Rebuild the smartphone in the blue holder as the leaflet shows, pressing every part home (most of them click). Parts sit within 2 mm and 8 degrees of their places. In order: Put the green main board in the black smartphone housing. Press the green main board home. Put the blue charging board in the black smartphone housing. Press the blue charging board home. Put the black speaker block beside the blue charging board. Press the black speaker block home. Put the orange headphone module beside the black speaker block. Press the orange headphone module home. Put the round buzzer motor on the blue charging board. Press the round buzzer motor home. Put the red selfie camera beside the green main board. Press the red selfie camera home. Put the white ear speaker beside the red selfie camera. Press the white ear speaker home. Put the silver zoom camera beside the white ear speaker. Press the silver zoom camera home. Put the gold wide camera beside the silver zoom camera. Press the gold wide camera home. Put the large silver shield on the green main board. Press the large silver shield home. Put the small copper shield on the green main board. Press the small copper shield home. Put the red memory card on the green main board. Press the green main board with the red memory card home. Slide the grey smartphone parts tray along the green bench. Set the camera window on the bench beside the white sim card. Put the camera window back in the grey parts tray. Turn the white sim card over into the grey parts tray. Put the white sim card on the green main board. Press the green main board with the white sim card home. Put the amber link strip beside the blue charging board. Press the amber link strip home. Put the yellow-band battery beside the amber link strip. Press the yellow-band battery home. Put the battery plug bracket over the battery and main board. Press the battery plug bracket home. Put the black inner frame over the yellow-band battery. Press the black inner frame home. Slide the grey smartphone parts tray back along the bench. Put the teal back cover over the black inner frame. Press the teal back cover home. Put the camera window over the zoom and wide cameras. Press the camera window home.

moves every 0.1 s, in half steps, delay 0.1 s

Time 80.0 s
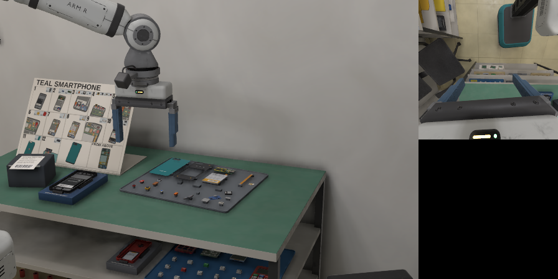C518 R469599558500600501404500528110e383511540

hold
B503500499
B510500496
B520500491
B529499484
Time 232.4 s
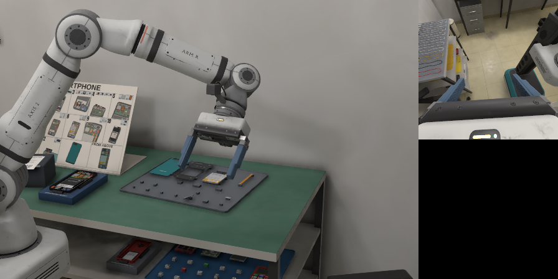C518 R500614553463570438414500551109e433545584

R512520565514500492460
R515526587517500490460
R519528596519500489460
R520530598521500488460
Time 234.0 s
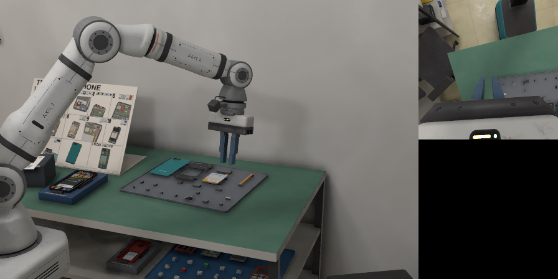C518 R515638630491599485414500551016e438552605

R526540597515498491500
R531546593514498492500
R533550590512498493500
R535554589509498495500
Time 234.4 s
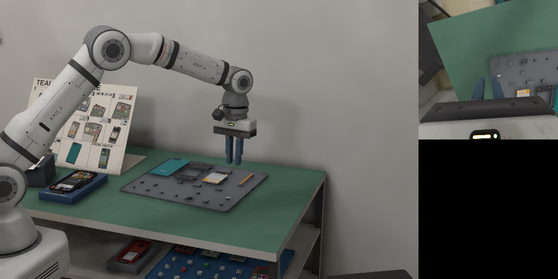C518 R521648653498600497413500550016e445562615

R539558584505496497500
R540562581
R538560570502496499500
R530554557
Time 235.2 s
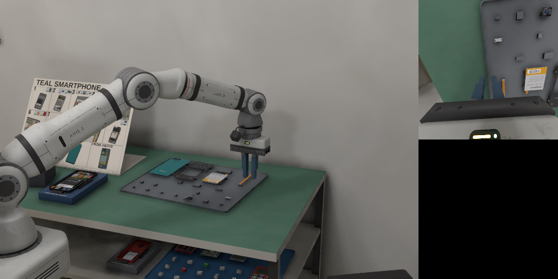C518 R533668678500600500412499547016e457588630

R501524502
R500520500
hold
R500502500
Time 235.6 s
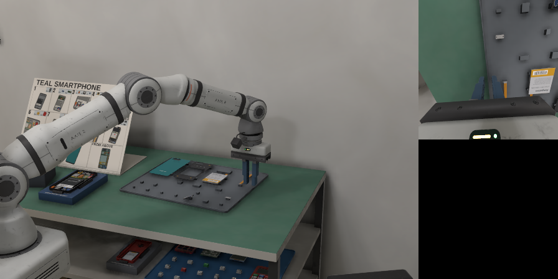C518 R533674679500600500412499547016e458591630

hold
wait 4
R500508500500498500500
R500516500
R500520500
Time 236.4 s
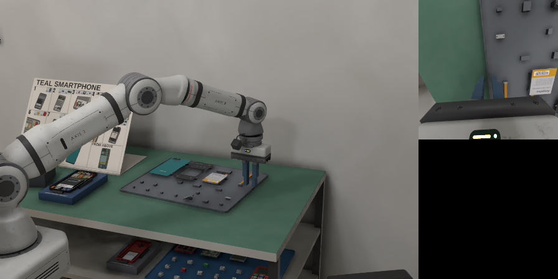C518 R533674679500600501411500546016e458591631

R500518500
R500514500
R500508500
hold
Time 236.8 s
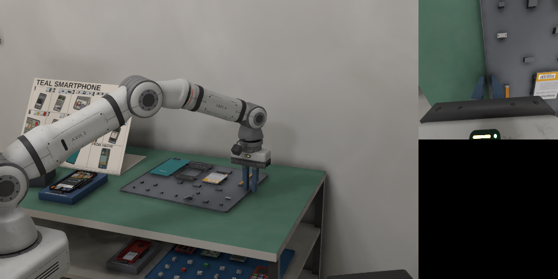C518 R533678679500600500411500546016e459593631

hold
R500500500500500500484
hold
hold
hold
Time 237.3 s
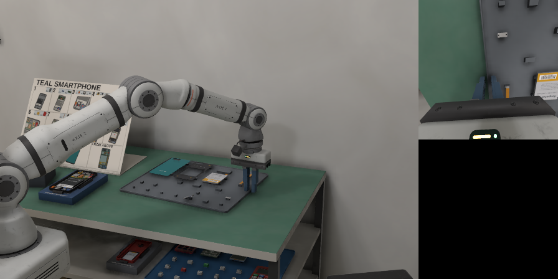C518 R533679679500600501411500546004e459593631

hold
hold
hold
R499496498
R499494498
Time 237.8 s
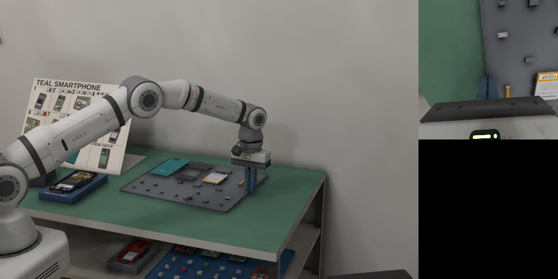C518 R534679679500600501411500546003e459593631

R500492500
R500490500
R500492500
hold
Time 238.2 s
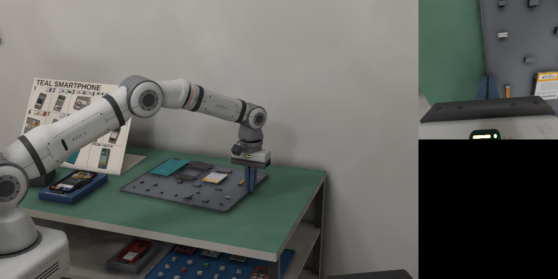C518 R533678679500600500411500546003e459592631

hold
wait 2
R496496500
R490496503
R485496507
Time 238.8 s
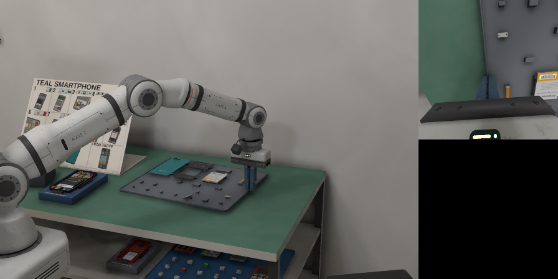C518 R533678679500600500411500546003e458592631

R485498507
R485498507
R485496507
R486492508
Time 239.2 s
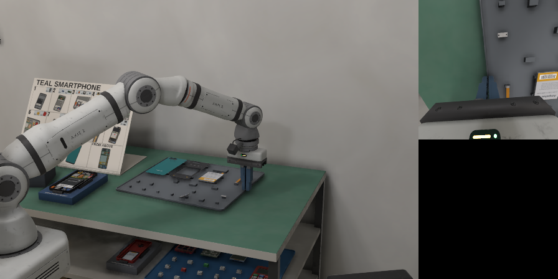C518 R530678681500600500411500546003e456589632

R485494507
R485498507
R485498507
R485496507
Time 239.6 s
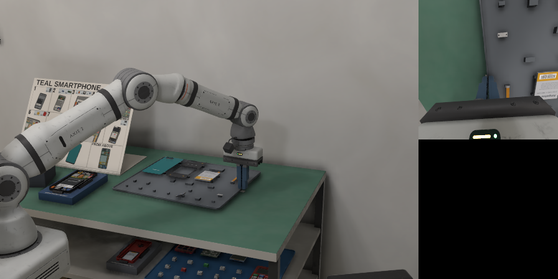C518 R527678682500600500411500546003e455588632

R485496507
R487496506
R489496505
R492496502
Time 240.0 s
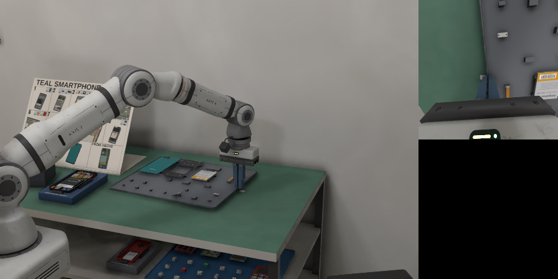C518 R525677684500600500411500546003e454586633

hold
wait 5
R497498502
R493498504
R493500504
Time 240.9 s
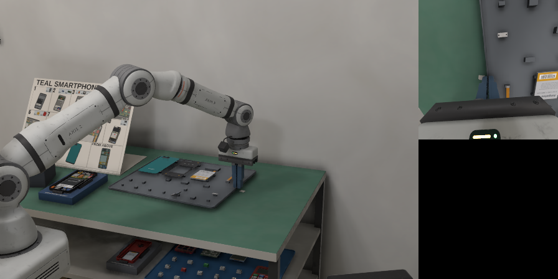C518 R524678684500600500411500546003e453585633

R494500501
R497502499
R498502501
hold
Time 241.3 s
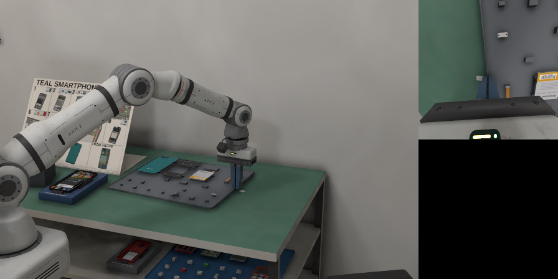C518 R523678684500600500411500546003e453585634

R499500498500500500511
hold
R499498498
hold
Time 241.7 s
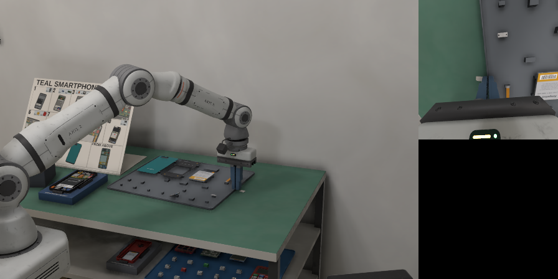C518 R523679685500600500411500546006e453586634

R500500500
R500494500
R503484501500500500512
R508474505
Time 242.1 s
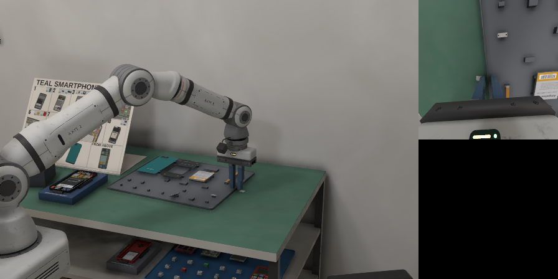C518 R523678685500600500411500546014e453585634

R514470508
R514474508
R512480504
hold
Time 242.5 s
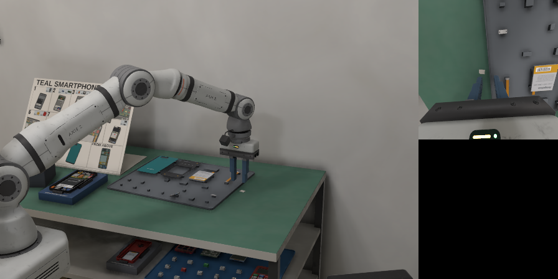C518 R526672686500600500411500546026e454587634

hold
hold
R500498500
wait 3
R500488500
